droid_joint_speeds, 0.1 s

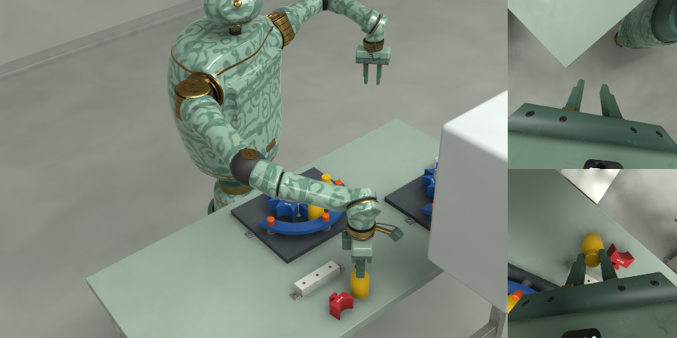R joints 87 36 -88 46 117 -100 16, 612 -378 75, 0 0 -100, 42 -91 0, 25. L joints 118 91 -113 127 124 -108 -6, 336 404 150, 0 -1 -100, -97 -24 0, 30. Torso joints 351. Base. Camera 1030 -1441 1244, -44 67 -59, 86 50 -8

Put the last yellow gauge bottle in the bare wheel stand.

[0.07, 0.04, 0.01, 0.07, 0.05, -0.10, 0.08, 1.00, 0.00, 0.01, 0.00, 0.01, 0.00, 0.00, 0.00, 0.72, 0.000, 0.000, 0.000, 0.00]
